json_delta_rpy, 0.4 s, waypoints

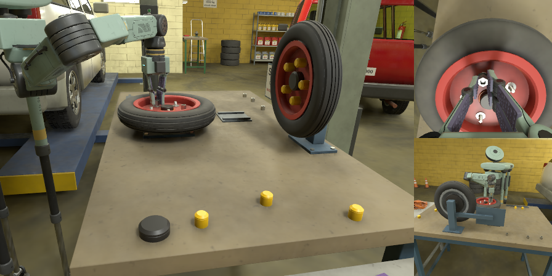R 573 149 98, 0 0 -100, 76 64 0, 16. Base. Camera 885 -872 357, -12 93 -35, 99 14 3

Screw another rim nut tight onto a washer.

{"arm": {"position": {"x": 0.1, "y": 1.8, "z": -0.1}, "rotation": {"roll": -0.1, "pitch": 0.0, "yaw": -49.5}, "grip": 0.08}, "base": {"forward": 0.0, "left": -0.2, "turn_left": 0.0}}
